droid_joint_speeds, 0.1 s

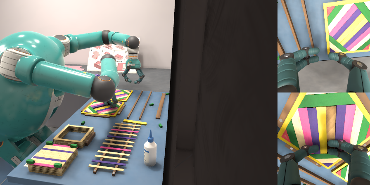R joints 97 33 -66 113 78 -98 -25, 382 17 809, 0 0 -100, -55 84 0, 20, tips 0 -20 129, 12 17 131, -12 17 131. L joints 102 72 -68 108 -86 89 -141, 497 213 873, 0 0 -100, -93 36 0, 20, tips 0 20 130, 12 -18 131, -12 -18 131. Torso joints 386. Base. Camera 522 -1040 1272, 1 94 -34, 100 -1 0

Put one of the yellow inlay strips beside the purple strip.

[0.04, 0.12, 0.12, 0.04, 0.12, -0.07, 0.10, 0.84, 0.000, 0.000, 0.000, 0.000, 0.000, 0.000, 0.000, 0.000, 0.000, 0.00, 0.00, 0.00, 0.00, 0.00, 0.00, 0.00, 0.84, 0.000, 0.000, 0.000, 0.000, 0.000, 0.000, 0.000, 0.000, 0.000, 0.000, 0.000, 0.000, 0.00]
